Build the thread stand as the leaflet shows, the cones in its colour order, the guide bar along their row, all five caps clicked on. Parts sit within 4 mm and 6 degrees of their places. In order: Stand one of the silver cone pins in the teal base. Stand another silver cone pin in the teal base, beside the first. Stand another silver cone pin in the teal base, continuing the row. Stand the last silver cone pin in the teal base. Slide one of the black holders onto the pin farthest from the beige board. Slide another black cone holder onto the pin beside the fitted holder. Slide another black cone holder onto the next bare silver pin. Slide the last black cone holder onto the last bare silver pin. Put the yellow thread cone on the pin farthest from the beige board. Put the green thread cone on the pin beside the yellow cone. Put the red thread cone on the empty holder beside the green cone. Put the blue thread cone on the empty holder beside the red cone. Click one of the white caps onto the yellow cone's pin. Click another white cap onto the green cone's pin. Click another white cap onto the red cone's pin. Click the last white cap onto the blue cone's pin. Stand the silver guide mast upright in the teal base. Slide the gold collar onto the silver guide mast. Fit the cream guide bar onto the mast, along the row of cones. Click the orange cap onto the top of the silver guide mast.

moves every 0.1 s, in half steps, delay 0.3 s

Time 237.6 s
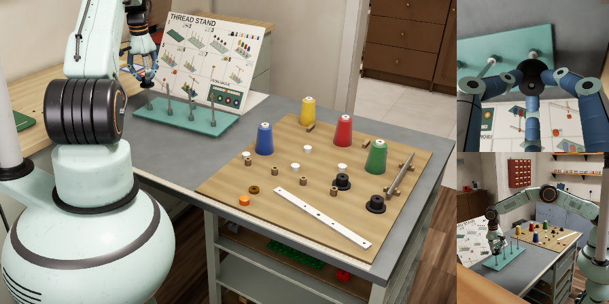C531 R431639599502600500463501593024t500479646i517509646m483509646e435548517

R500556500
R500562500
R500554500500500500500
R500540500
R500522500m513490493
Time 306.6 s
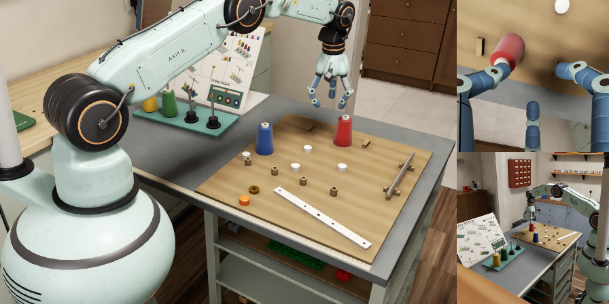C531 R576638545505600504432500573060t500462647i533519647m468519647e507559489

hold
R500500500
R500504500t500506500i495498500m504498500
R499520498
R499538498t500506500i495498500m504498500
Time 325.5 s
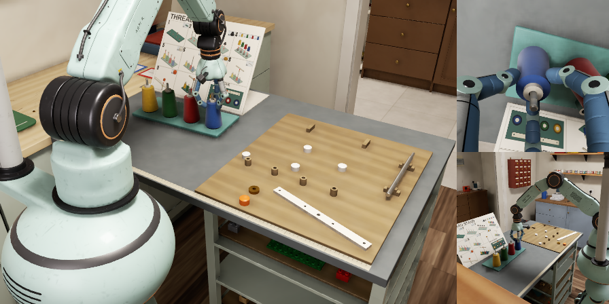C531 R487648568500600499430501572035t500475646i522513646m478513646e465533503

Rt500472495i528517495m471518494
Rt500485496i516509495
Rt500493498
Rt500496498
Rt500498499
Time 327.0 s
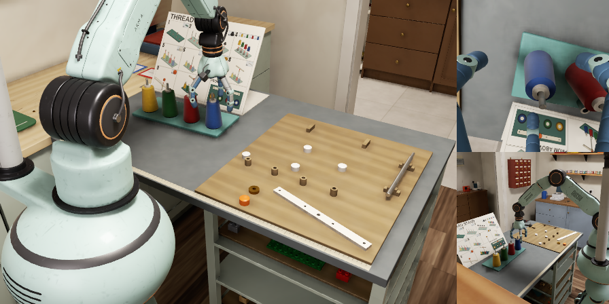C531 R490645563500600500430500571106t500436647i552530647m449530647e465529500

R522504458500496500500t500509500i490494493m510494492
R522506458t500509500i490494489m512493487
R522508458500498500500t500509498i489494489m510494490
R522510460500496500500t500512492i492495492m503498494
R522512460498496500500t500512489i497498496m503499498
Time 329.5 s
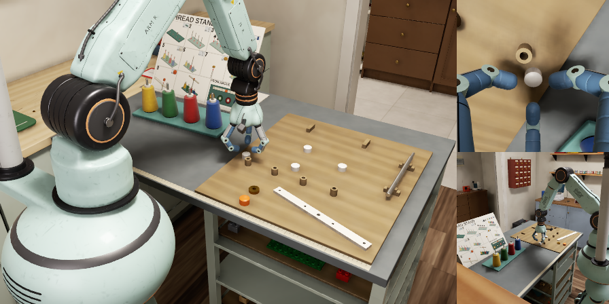C531 R512663522500600500423499564040t500472632i524514633m476514633e483527488

R500524500t500503500i496497500m505497500
Rt500502500i496497500m505497500
R500504500t500503500i495498500m505497500
Rt500503500i495498500m505497500
R500500500t500504500i495498500m505497500
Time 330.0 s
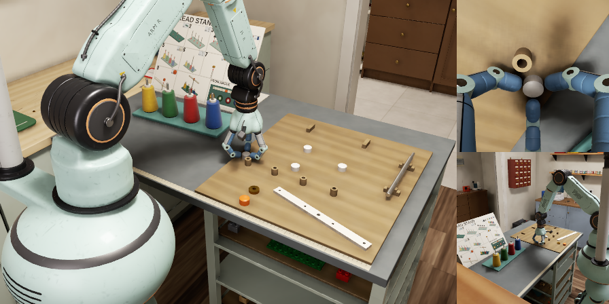C531 R512669523500600500423500564029t500478633i520511633m481511633e485531490

Rt500501498i496498497m504498497
Rt500507495i489494492m511493491
Rt500512491i482490485m518490484
Rt500514491i481489485m519489484
hold
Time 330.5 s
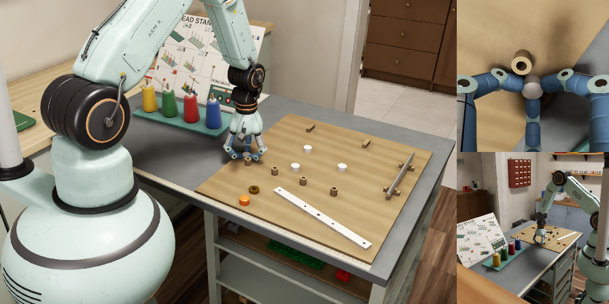C531 R512670523500600500423500564020t500481633i516509634m486508634e485531490

Rm518490486
R500496502
R495472505
R487444513
R466424531
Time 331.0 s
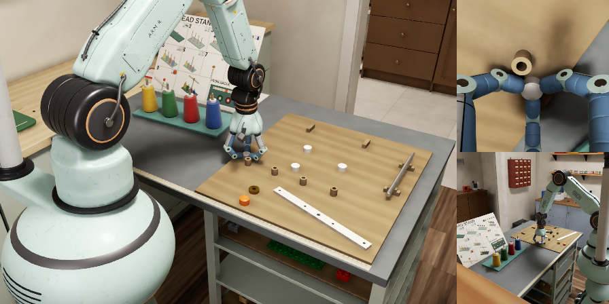C531 R512670523500600500423500564018t500481632i515508632m487507632e485532490

R447418551
R431428566
R422438576
R417448579500498500500
R415456581
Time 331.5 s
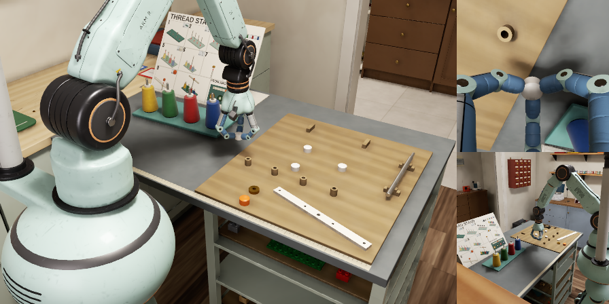C531 R505654529500600500423500564018t500481632i515508632m487507632e476522487

R412462584
R414468584
R414472584
R412476584
R410478585501498502500
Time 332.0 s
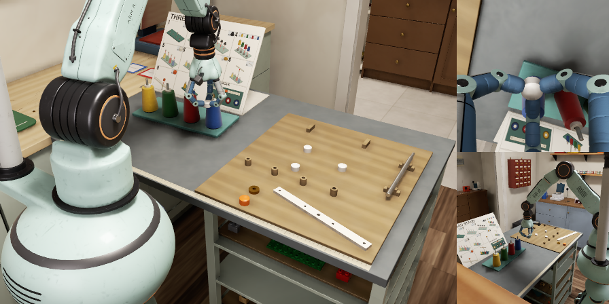C531 R482640551501600500422501563018t500481632i515508632m487507632e461518491

R409482587
R409488587
R409492587
R409500587
R412508584
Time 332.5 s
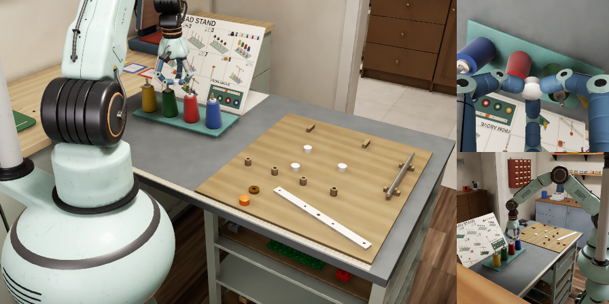C531 R457633575500600500422500562018t500481632i515508632m487507632e449525501

R434522562
R455530543m517490487
R478522522
hold
hold
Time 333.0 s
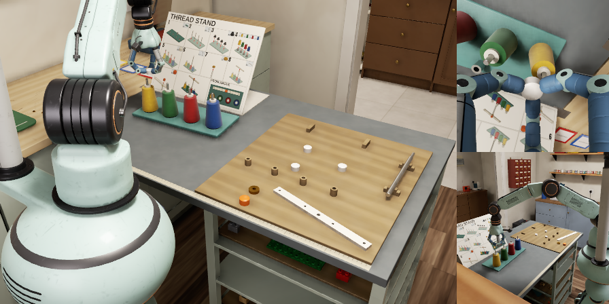C531 R434634596500600499422500562018t500481632i515508632m487507632e437543515

hold
hold
hold
R500502500
R500506500501500502500
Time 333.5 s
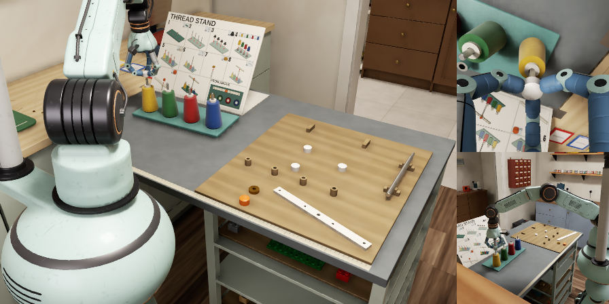C531 R431637599500600500422500562018t500481632i515508632m487507632e436547517

R500508500
R500506500501500502500
R500506502
R500506500
R498506500
R498506500
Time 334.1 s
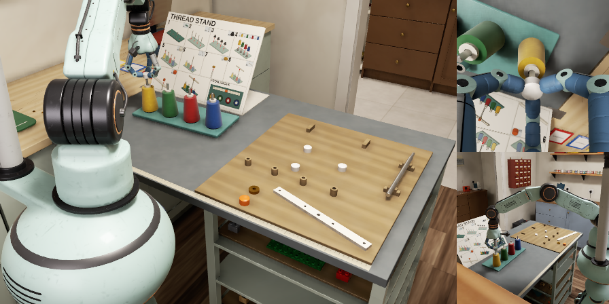C531 R431638599498600501422498562018t500481632i515508632m487507632e436547517

R500508500
R500512500
R500516500
R500520500
R500524500
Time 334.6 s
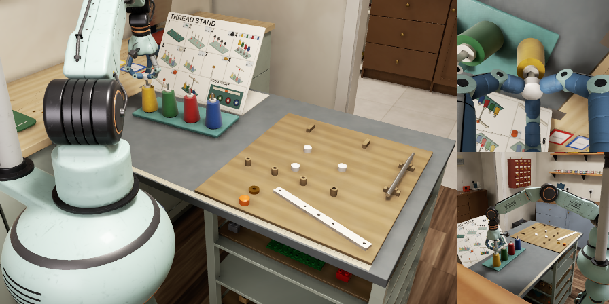C531 R431639599498600502422497562018t500481631i515508632m487508632e436548517

R500528500m518489485
R500530500
R500502502
hold
hold
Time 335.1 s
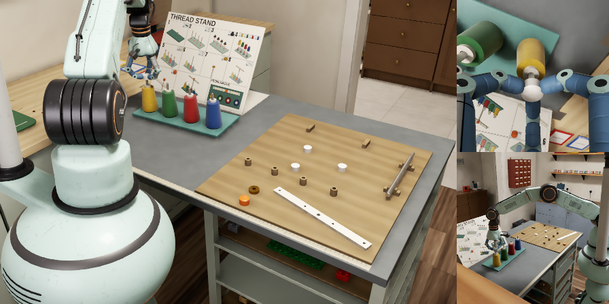C531 R431640599498600502422497562018t500481630i515508631m487508631e436548517

hold
hold
hold
R500504500
R500500498
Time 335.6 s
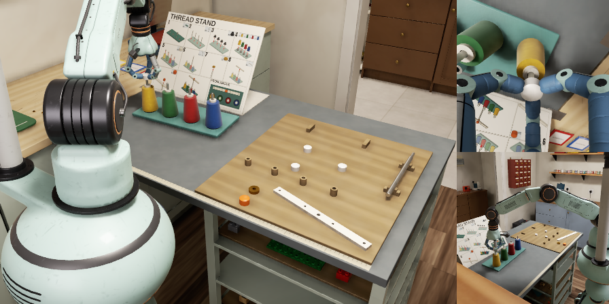C531 R431640599498600501422498562018t500481631i515508631m487508631e436548517

R499498498498500501500
hold
R500498500
R500500500
R500504500
R500506500
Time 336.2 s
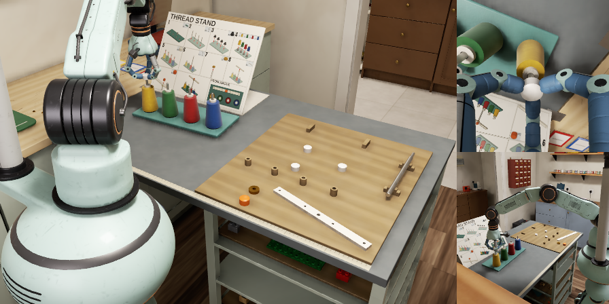C531 R431640599497600500422498562018t500481631i515508631m487508631e436548517

R500506500i481491485m517490487
R500508500
R500510500
R500512500
R500512500
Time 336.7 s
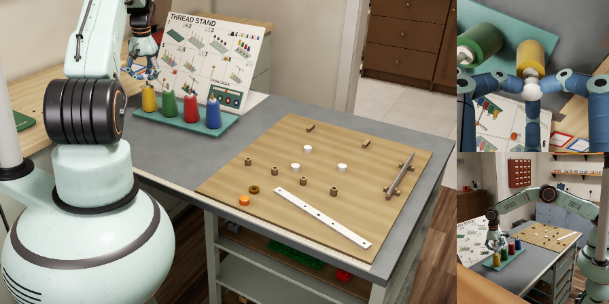C531 R431641599497600500422498562018t500481631i515508631m487508631e436549517

R500512500
R500516500
R500520500
R500524500
R500526500
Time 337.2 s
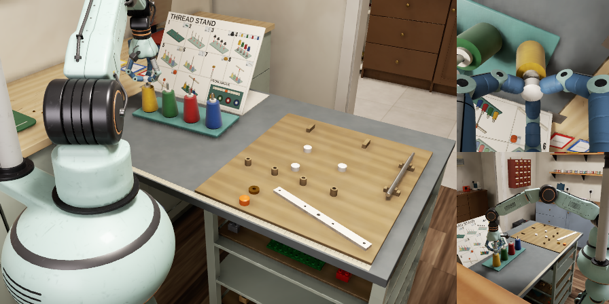C531 R431642599497600501422498562018t500481631i515508631m487508631e436549518

R500528500t500513493i482490487m518489486
R499502504500500500500
R500502502
hold
hold
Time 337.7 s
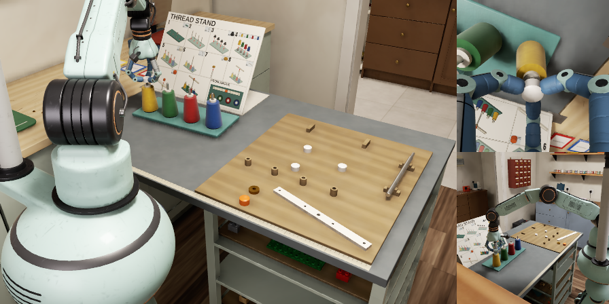C531 R431643599497600501422497562018t500482630i515509630m487508631e436550518

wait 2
Rm517490487
R498504500t500506497i491495495m509495495
R498502500t500499500i499500500m501500500
R500500500t500498500i502501500m498501500
R502496499t500496500i504502500m497502500
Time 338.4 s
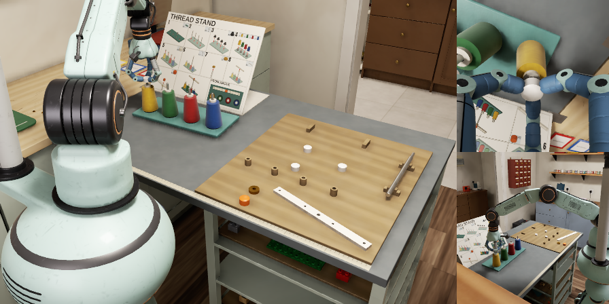C531 R431642599497600501422497562018t500481631i515508631m487508631e436549518

R509474496t500491501i508505500m490505500
R523450489t500491501i508505500m490506500
R554446470t500496501i505504501m493504501
R588456451498500500500
R607474441
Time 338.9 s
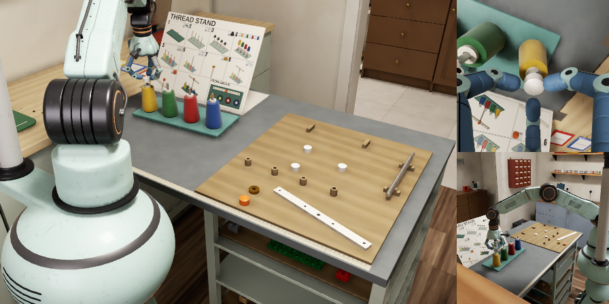C531 R432638599497600501422497562032t500474632i521511631m481511632e437547517

R611490438
R613500439
R611508440499500498500
R609514440
R609518440
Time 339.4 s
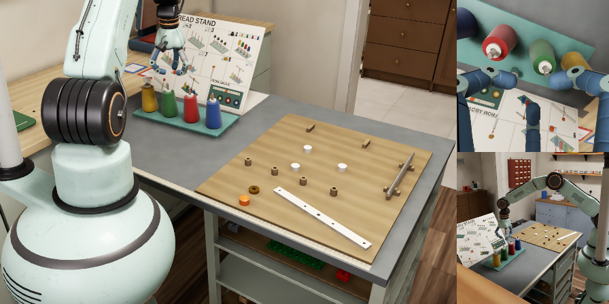C531 R458630584497600501422497562040t500472633i524514632m476514632e448532507

R609520440499502498500
R609522440
R608524441
R607528441
R608532441
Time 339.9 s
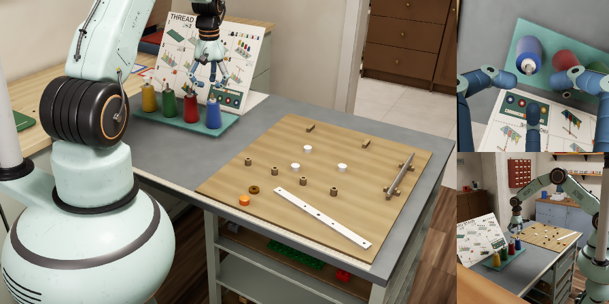C531 R489635568498600501422498563040t500472633i524514632m476514632e463527499

R608534441499500498500
R607536441
R607538441
R604540443
R604544443499502498500
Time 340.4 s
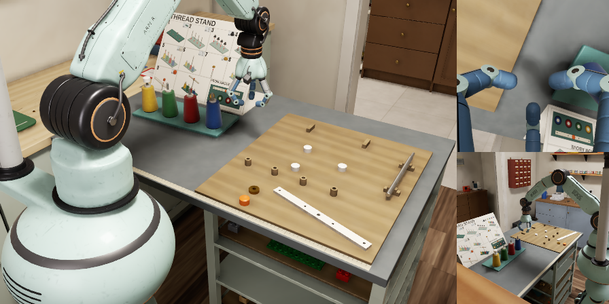C531 R519643551498600500422499563040t500472633i524514632m476514632e478530494

R602548444
R597554447
R575554460
R550548473
R524528487501500496500
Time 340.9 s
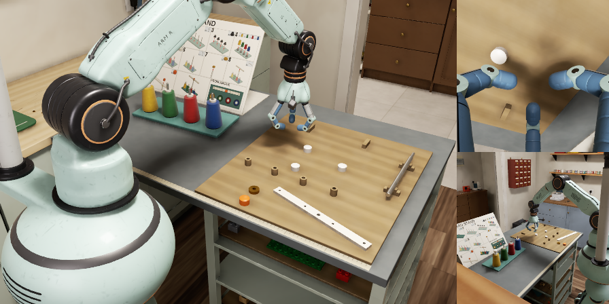C531 R548656536499600500423499563040t500472633i524514632m476514632e495540489

hold
hold
hold
R500516500t500506500i496498500m504497500
R500532502
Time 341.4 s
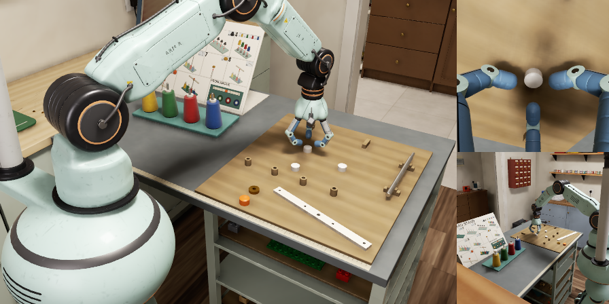C531 R557664531500600500423500563040t500472633i524514632m476514632e503549487

R500530502t500505500i496498500m504497500
R500522500t500503500i496498500m504498500
R500512500t500502500i496498500m504498500
Rt500502500i496498500m504498500
Rt500503500i496497500m504498500
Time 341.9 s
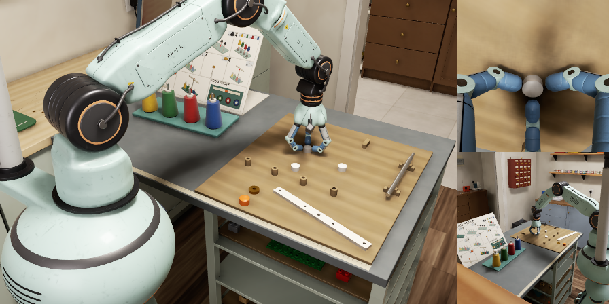C531 R557669531500600500423500563030t500478633i520512632m480511633e504552488

Rt500504500i496497500m504498500
Rt500501500i500499500m504497500
Rt500504497i493496495m507496495
Rt500510493i486492489m514492489
Rt500512491i483491486m516491486
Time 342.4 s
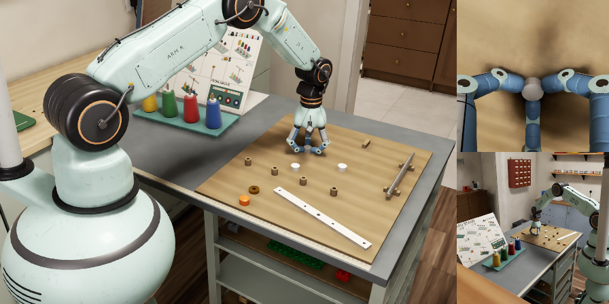C531 R557670531500600500423500563021t500481633i516509633m485509633e504553489

Rt500509494i487493491m512493491
hold
R498496500i486492490
R491474504m513493491
R481450512
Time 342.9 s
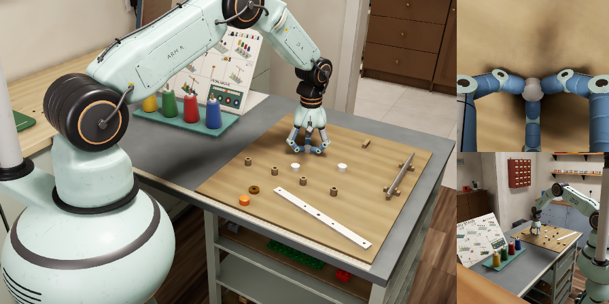C531 R557670531500600500423500564018t500482631i515509631m486508631e504553489

R453432526t500509495i485492490
R427430540t500510494i485491489m514493490
R410434551i484491488m515492489
R406444552t500512492i482490486m516491487
R403450553i481489485m517490486
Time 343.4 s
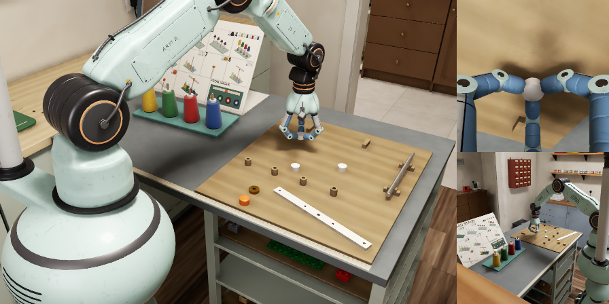C531 R550659535501600500423500564018t500482631i515509632m486508631e499545489

R401454555
R398456558500498502500
R396462556
R398466556
R396466557
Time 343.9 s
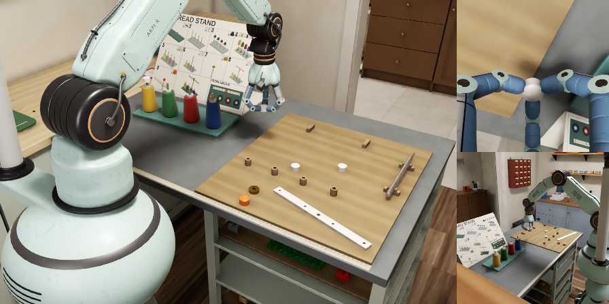C531 R523644549501600500423501563018t500482631i515509631m486508631e483531492

R398472556
R396474557
R393476559
R396480557502498500500
R393486559
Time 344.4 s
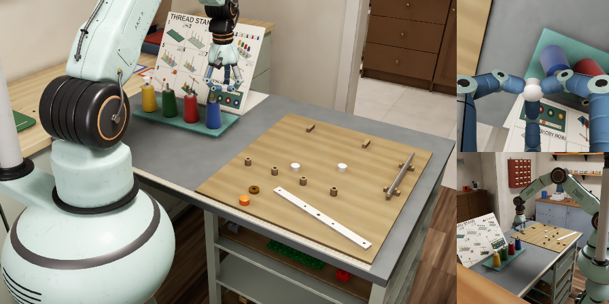C531 R494635565501600499422501563018t500482631i515509631m486508631e467526497

R394492557
R396502557
R401514555
R424530542
R453540526
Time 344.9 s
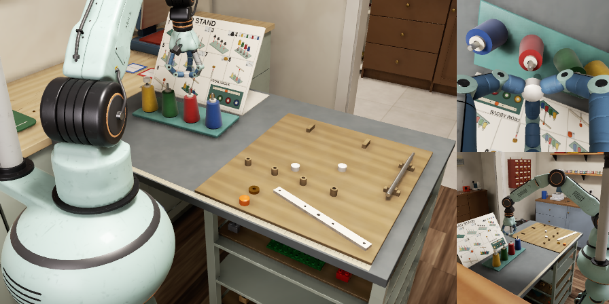C531 R465631581501600500422501562018t500482631i515509631m486508631e453529503

R481528510i482489485m518491486
R495510503
hold
hold
hold
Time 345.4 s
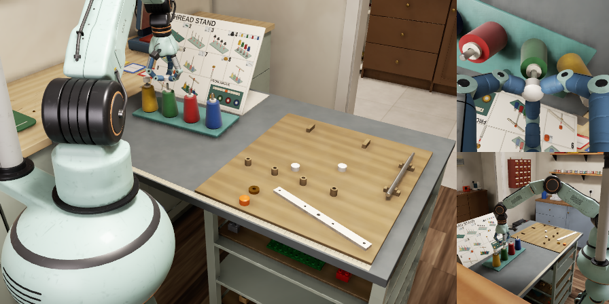C531 R450638589501600500422501562018t500482631i515509631m486508631e445537511

R500504498500500502500
R500508498499500504500
R500508500499500504500
R502506500
R500506500
R500508500
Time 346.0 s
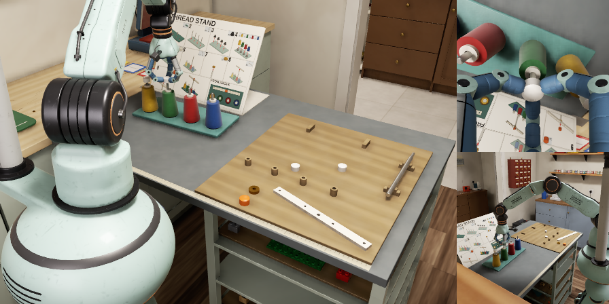C531 R450639589499600500422499562018t500482631i515509631m486508631e446538511

R500508500
R500508500
R500510500
R500512500
R500512498
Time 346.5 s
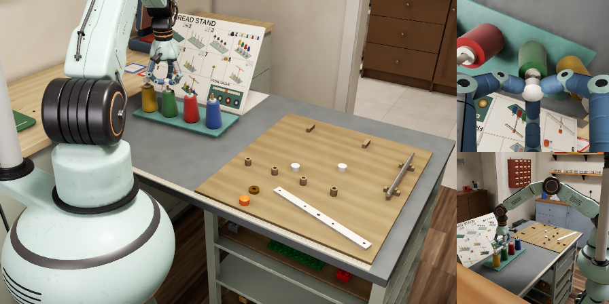C531 R450641589498600500422499562018t500482631i515509631m486508631e446539512

R500510498
R500514500
R500518500
R500520500t500512493m518492488
R500520500
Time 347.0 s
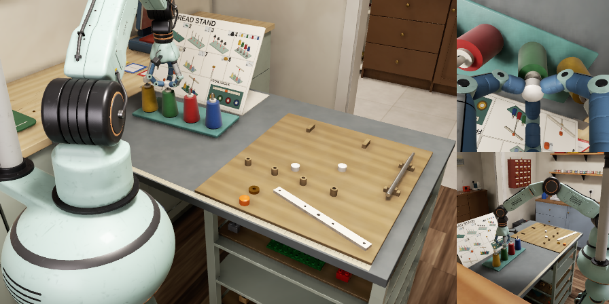C531 R450642589498600500422499562018t500482631i515509631m486508631e446539512

R500520498t500513492i482490487m517490487
hold
hold
R500516500
Rt500510495i486492491m514492490
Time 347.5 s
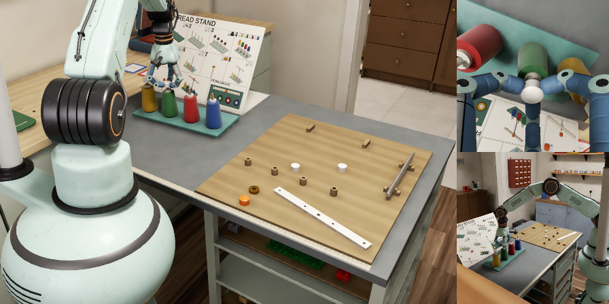C531 R450643588498600500422499562018t500482631i515509630m486508631e446540513

R500508500t500503498i495497497m505497497
R500500500t500499500i501500500m499500500
R500498500t500497500i502501500m497501500
R502494499t500495500i504502500m496503500
R510476492t500491502i508505502m490506501
R523456481500498500500i508505502
R549456456500494500500t500496501i505503501m494503501
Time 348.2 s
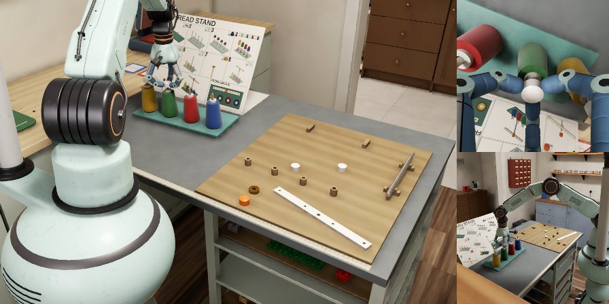C531 R450643588498600500422499562023t500480631i517510630m484509631e446540512

R577466434500492500500i502501501
R593480421498490500500
R594492417498488500500
R591502421499486498500
R595508420499484498500t500500501
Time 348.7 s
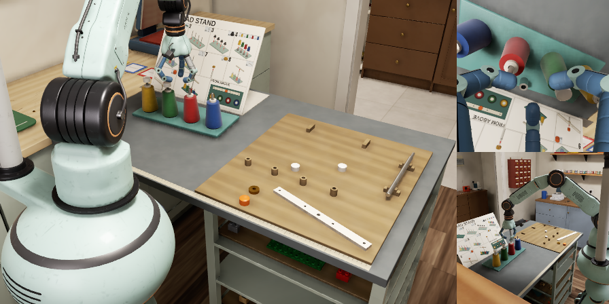C531 R463633577498600500419499558040t500472632i524514632m476514632e451529504

R593512419498484500500
R594514417498484500500
R593518419500484498500
R593522421500482498500
R593524421499482498500
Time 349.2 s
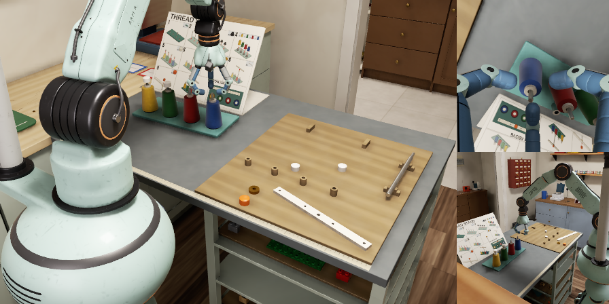C531 R489635555499600500411499546040t500472633i525514633m476514632e463520492

R593526421499484498500
R591530421499484498500
R591534421499484498500
R588540424498486500500
R585544426500488500500
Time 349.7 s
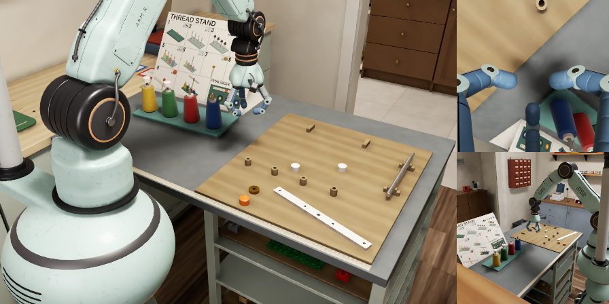C531 R515642533499600500405499531040t500472633i525514633m476514632e475519484

R583552429500488498500
R577558434499490498500
R557562450499494498500
R534556471500496498500
R513534489
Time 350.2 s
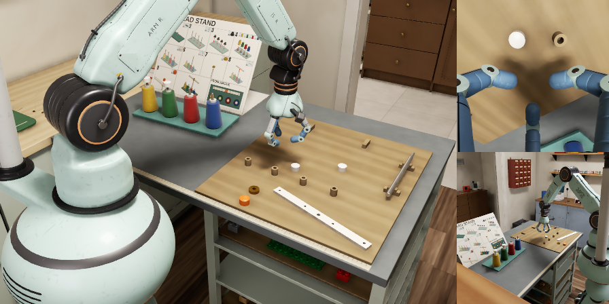C531 R539654513499600500402499519040t500472633i525514633m476514632e491526478

hold
hold
hold
R500516500t500505500i496498500m504498501
R500530500
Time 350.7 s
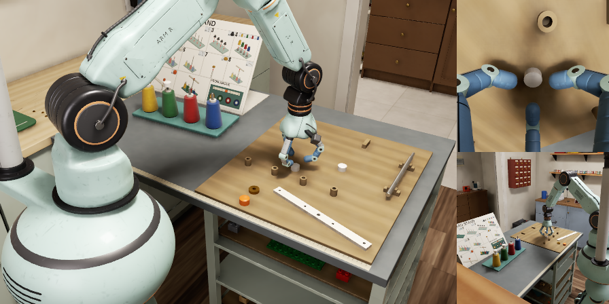C531 R546663507500600500401500516040t500472633i525514633m476514632e500534477

R500532500t500505500i496497500m504498500
R500522500t500503500i496497500m505497500
R500512500t500503500i496497500m505497500
Rt500503500i495498500m505497500
Rt500503500i495498500m505497500
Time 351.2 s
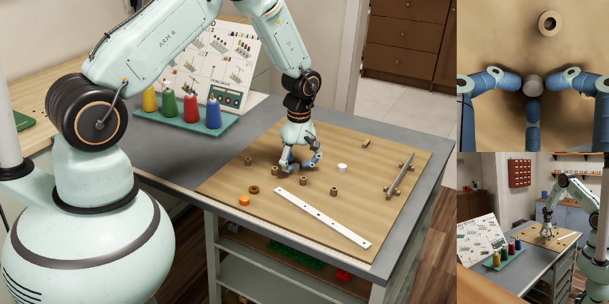C531 R546669507500600500401500516031t500477633i521512633m479512633e501537479

Rt500504500i495498500m505497500
Rt500499499i499500499m501499499
Rt500505496i492495494m508496494
Rt500510492i485491488m515492487
Rt500515490i481489484m520489483
